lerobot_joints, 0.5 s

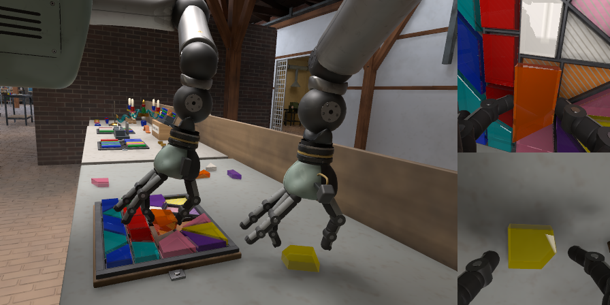R joints 92 45 -116 109 -66 -4 2, 457 -233 48, -4 2 -100, -87 49 4, 74, tips 0 -47 145, 23 98 133, 0 45 147, -23 103 129. L joints 96 -4 -120 114 -57 6 16, 273 -34 52, -22 4 -97, 97 -13 -22, 38, tips 0 30 145, 23 -89 140, 0 -26 146, -23 -77 145. Torso joints 847. Base. Camera 69 -568 298, 54 82 -19, 84 -54 5
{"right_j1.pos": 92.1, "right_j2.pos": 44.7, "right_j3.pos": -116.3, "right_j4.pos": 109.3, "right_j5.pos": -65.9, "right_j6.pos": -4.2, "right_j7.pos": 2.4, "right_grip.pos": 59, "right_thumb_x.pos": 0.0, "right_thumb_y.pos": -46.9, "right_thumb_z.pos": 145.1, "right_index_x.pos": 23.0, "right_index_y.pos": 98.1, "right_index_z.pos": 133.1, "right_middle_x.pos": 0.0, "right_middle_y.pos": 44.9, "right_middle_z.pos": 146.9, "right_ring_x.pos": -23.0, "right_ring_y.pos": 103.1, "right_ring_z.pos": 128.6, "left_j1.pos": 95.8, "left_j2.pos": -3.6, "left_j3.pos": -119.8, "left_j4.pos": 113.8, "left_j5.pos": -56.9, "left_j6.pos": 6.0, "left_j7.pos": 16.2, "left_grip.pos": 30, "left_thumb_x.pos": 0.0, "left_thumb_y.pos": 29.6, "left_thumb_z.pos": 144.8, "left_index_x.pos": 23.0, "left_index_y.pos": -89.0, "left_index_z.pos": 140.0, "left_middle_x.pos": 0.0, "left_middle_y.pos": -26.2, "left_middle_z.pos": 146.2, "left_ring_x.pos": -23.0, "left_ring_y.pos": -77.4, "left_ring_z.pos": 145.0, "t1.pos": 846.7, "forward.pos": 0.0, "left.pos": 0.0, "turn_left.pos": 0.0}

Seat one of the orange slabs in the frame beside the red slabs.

{"right_j1.pos": 92.1, "right_j2.pos": 44.6, "right_j3.pos": -116.3, "right_j4.pos": 109.2, "right_j5.pos": -65.9, "right_j6.pos": -4.2, "right_j7.pos": 2.4, "right_grip.pos": 59, "right_thumb_x.pos": 0.0, "right_thumb_y.pos": -47.5, "right_thumb_z.pos": 145.0, "right_index_x.pos": 23.0, "right_index_y.pos": 101.6, "right_index_z.pos": 129.6, "right_middle_x.pos": 0.0, "right_middle_y.pos": 45.3, "right_middle_z.pos": 146.9, "right_ring_x.pos": -23.0, "right_ring_y.pos": 103.6, "right_ring_z.pos": 128.9, "left_j1.pos": 94.2, "left_j2.pos": -4.0, "left_j3.pos": -121.1, "left_j4.pos": 112.6, "left_j5.pos": -56.3, "left_j6.pos": 4.7, "left_j7.pos": 15.3, "left_grip.pos": 31, "left_thumb_x.pos": 0.0, "left_thumb_y.pos": 30.6, "left_thumb_z.pos": 144.8, "left_index_x.pos": 23.0, "left_index_y.pos": -90.0, "left_index_z.pos": 139.5, "left_middle_x.pos": 0.0, "left_middle_y.pos": -27.3, "left_middle_z.pos": 146.2, "left_ring_x.pos": -23.0, "left_ring_y.pos": -78.3, "left_ring_z.pos": 144.9, "t1.pos": 846.7, "forward.pos": 0.0, "left.pos": 0.0, "turn_left.pos": 0.0}
